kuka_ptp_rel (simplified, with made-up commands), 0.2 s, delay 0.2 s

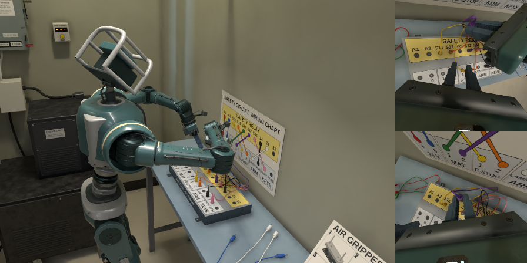R joints 82 22 -90 96 58 -59 46, 541 31 1042, 47 37 -80, 59 -81 -2, 12. L joints 80 44 -81 121 69 -71 61, 447 80 1064, 33 -33 -88, -32 -92 22, 21. Torso joints 489. Base. Camera -130 -1184 1774, 37 83 -42, 92 -39 3

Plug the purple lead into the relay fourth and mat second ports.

R: PTP_REL {A1 -0.12, A2 -2.07, A3 -1.80, A4 8.11, A5 -5.72, A6 -6.55, A7 11.11}
R: GRIP(0.3)
L: PTP_REL {A1 0.72, A2 8.50, A3 1.87, A4 -0.43, A5 10.46, A6 0.22, A7 -8.76}
